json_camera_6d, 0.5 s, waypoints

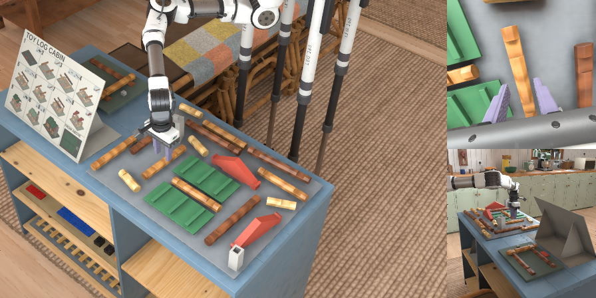R -196 14 1825, -3 71 70, -76 -47 44, 40. Base. Camera 1360, 5 -71 -70
{"arm": {"position": [-0.196, 0.014, 1.825], "rotation": [-0.648, 0.521, -0.556, -0.761, -0.474, 0.443], "gripper": 0.040}, "base": [0.000, 0.000, 0.000]}

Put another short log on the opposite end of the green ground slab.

{"arm": {"position": [-0.198, 0.042, 1.852], "rotation": [-0.648, 0.521, -0.556, -0.761, -0.474, 0.443], "gripper": 0.040}, "base": [0.000, 0.000, 0.000]}
